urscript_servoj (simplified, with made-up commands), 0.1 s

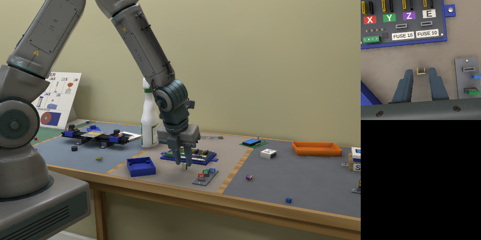R joints 20 27 -20 129 68 26 72, 448 -218 29, 36 6 -93, 16 -99 0, 24. Torso joints 407. Base. Camera -357 -737 382, 81 53 -23, 55 -84 -1
servoj([0.3474, 0.4648, -0.3452, 2.2429, 1.1877, 0.4558, 1.2506])
rq_move(198)
set_torso([0.407])
set_base([0.000, 0.000, 0.0000])

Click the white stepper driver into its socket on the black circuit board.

servoj([0.5248, 0.4568, -0.2168, 2.3176, 1.5622, 0.4982, 0.8098])
set_base([0.000, 0.000, -0.0001])
